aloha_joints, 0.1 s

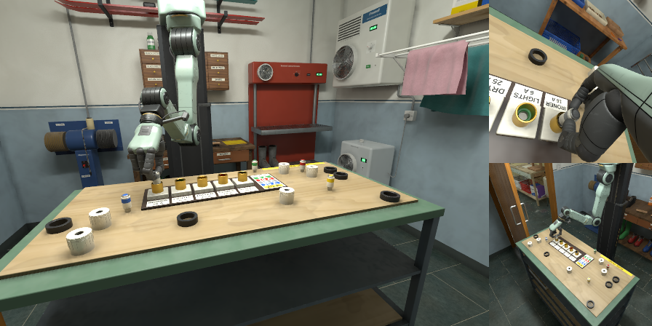R joints 23 4 122 2 -89 -3, 535 -167 73, 0 0 -100, 94 -34 0, 7, tips 22 37 128, 24 73 131, 8 53 77, -14 51 67. Torso joints 685. Base. Camera 1236 -121 300, -91 31 -27, 32 95 -2
[0.409, 0.062, 2.130, 0.041, -1.548, -0.054, 0.06, 0.022, 0.037, 0.128, 0.024, 0.073, 0.131, 0.008, 0.053, 0.077, -0.014, 0.051, 0.067, 0.685, 0.000, 0.000, 0.000]

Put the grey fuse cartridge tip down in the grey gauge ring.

[0.409, 0.045, 2.107, 0.041, -1.507, -0.055, 0.00, 0.023, 0.041, 0.126, 0.025, 0.067, 0.128, 0.008, 0.053, 0.077, -0.013, 0.051, 0.067, 0.685, 0.000, 0.000, 0.000]
